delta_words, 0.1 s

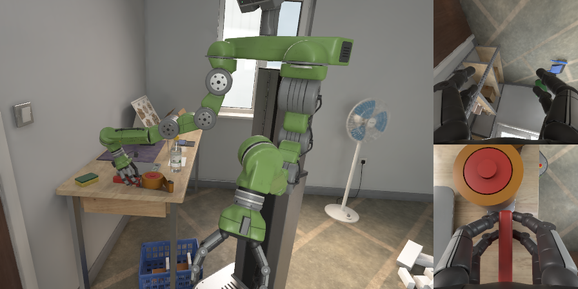R -378 621 1161, 44 90 1, 3 -1 -100, 16, tips 19 -15 146, 18 16 146, -18 16 146, -18 -16 146. L 44 413 382, -23 87 -43, 97 20 -12, 104, tips 18 60 147, 18 -60 147, -18 -60 147, -18 60 146. Base. Camera 657, 2 33 95, 100 -6 0

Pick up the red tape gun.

R left 1 up 32 tipaway 0 close 15t500525488i500466481m500465481r500532482 L left 33 up 5 away 24 tipaway 5 ccw 4 tipleft 3 open 1t500500500i500500500m500500500r500500501
